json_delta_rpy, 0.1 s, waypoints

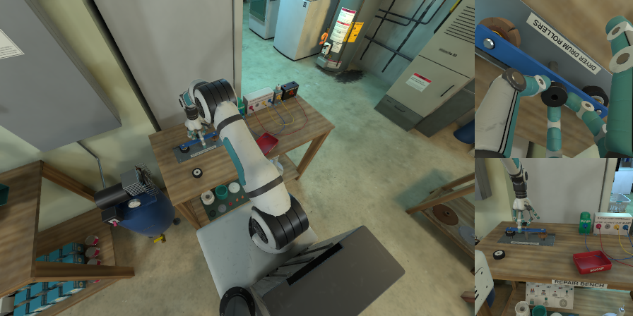R 722 34 953, 0 0 -100, 29 96 0, 25, tips 0 -20 146, 89 -29 145, 13 18 146, -12 16 146, -98 -32 141. Camera 7 154 1746, 49 -26 -83, -47 -88 0

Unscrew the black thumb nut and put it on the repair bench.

{"arm": {"position": {"x": -64.8, "y": -25.2, "z": 7.0}, "rotation": {"roll": 0.0, "pitch": 0.0, "yaw": -17.1}, "grip": 0.07, "thumb": {"thumb_x": 0.0, "thumb_y": 16.8, "thumb_z": -9.1}, "index": {"index_x": -0.3, "index_y": 0.2, "index_z": 0.2}, "middle": {"middle_x": -7.8, "middle_y": -13.6, "middle_z": -8.1}, "ring": {"ring_x": 8.1, "ring_y": -10.9, "ring_z": -6.9}, "little": {"little_x": -0.8, "little_y": -0.2, "little_z": -0.5}}}
